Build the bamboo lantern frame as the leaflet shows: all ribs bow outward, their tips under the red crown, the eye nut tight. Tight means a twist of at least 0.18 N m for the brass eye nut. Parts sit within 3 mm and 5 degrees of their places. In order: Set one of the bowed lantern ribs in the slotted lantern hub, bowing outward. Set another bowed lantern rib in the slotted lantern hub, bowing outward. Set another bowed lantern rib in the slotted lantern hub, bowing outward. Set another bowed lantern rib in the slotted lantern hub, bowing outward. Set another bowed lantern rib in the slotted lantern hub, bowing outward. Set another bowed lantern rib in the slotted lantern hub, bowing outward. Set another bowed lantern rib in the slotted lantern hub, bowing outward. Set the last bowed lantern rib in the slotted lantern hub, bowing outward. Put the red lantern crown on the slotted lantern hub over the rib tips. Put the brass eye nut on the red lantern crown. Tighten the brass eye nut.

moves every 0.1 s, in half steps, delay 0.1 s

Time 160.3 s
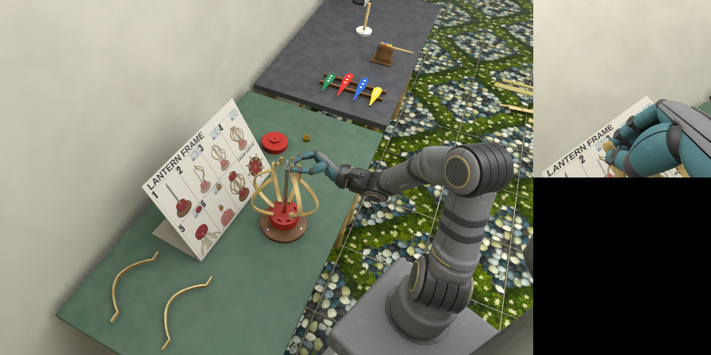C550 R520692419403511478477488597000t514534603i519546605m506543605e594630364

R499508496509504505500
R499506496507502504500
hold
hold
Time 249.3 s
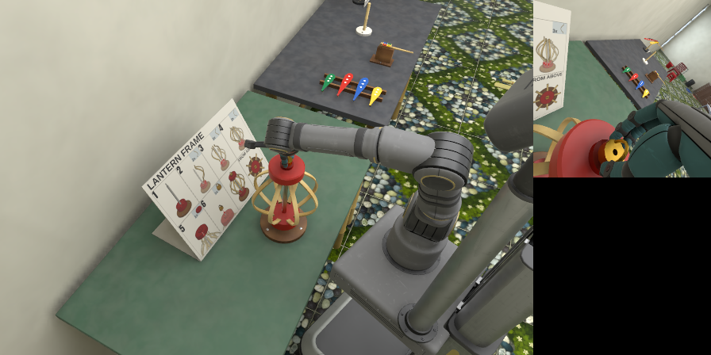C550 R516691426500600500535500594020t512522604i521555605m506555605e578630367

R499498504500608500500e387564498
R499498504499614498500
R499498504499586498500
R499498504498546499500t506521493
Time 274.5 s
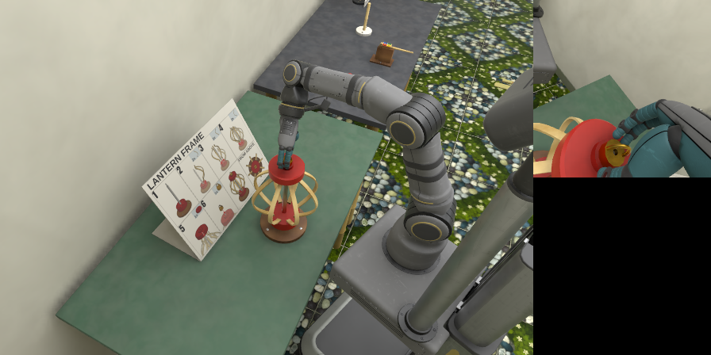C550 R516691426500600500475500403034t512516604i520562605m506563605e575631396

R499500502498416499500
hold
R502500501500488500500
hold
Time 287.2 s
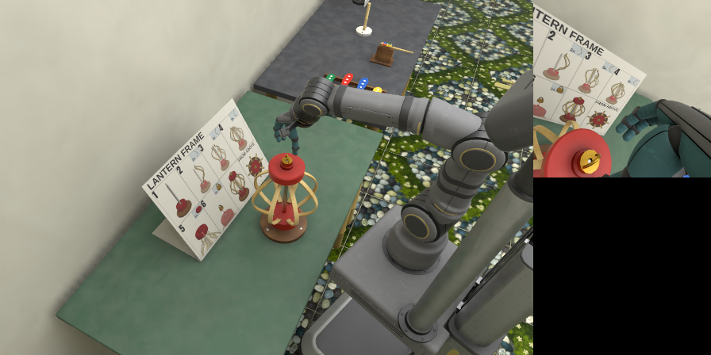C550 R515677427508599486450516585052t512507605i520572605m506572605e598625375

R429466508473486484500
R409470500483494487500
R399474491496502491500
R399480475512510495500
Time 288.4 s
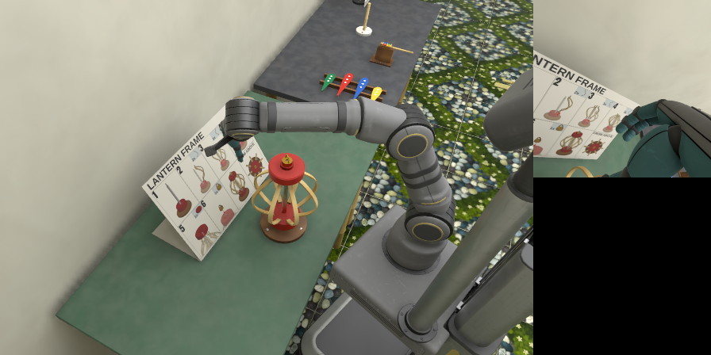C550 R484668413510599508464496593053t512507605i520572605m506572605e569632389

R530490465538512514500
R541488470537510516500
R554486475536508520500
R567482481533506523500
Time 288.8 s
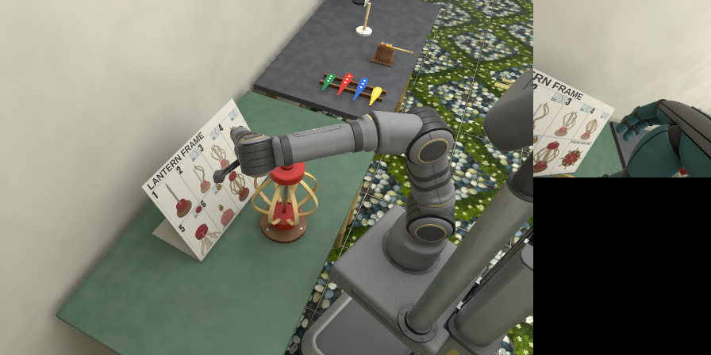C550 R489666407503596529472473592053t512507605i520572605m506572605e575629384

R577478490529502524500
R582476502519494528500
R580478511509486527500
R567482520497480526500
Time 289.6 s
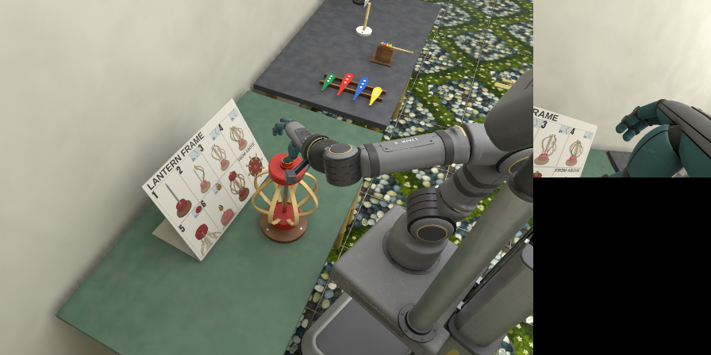C550 R512660408465586537473453584053t512507605i520572605m506572605e614627376

R504504507485482508500
hold
hold
hold
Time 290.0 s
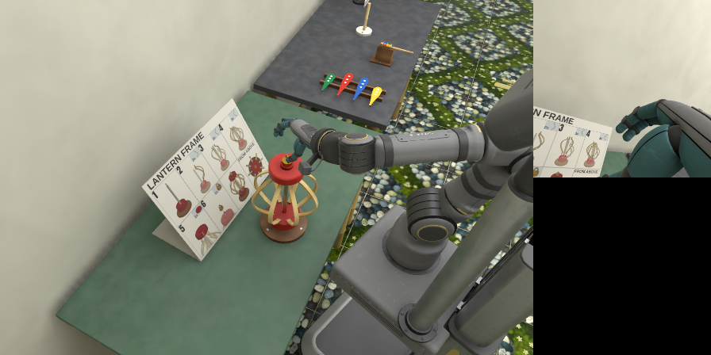C550 R513661409458587526467458585053t512507605i520572605m506572605e622630376

hold
hold
hold
hold
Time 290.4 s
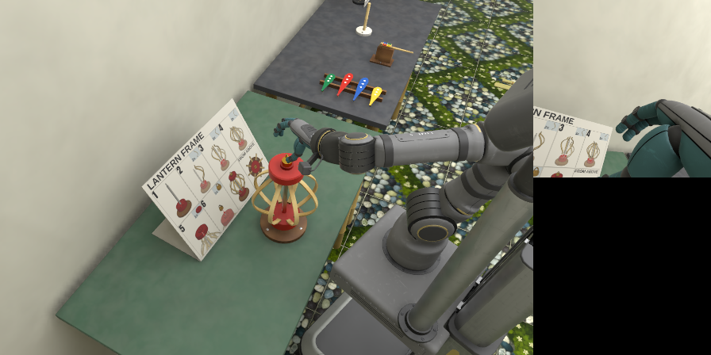C550 R513661409458587526467458585053t512507605i520572605m506572605e622630376

hold
hold
hold
hold
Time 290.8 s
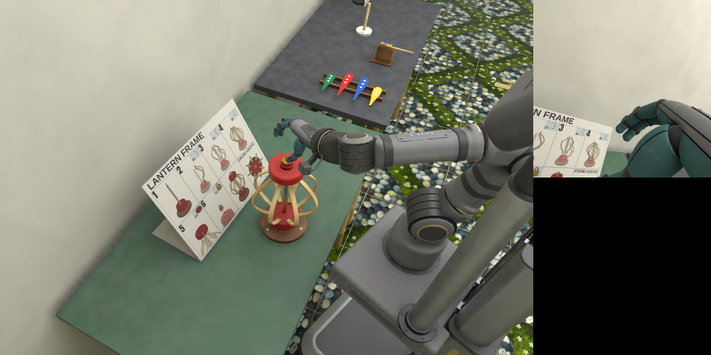C550 R513661409458587526467458585053t512507605i520572605m506572605e622630376

done
